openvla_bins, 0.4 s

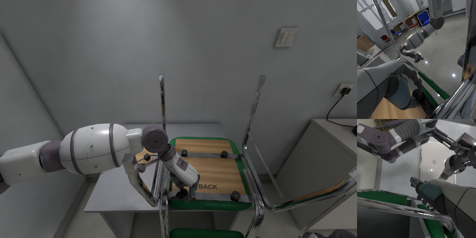R 320 449 582, -69 -6 72, -72 8 -69, 0, tips 83 118 98, 33 101 130, 7 105 137. L 20 278 574, -1 82 57, -94 -20 28, 2, tips 4 -42 153, 40 -73 154, 9 -55 87. Base. Head 0 35. Camera 1399, 0 -81 -58

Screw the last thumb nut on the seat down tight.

128 128 128 128 128 128 0 128 128 128 128 128 128 128 128 128 128 128 128 128 128 128 36 137 137 128 119 120 128 128 128 128 128 128 128 128 128
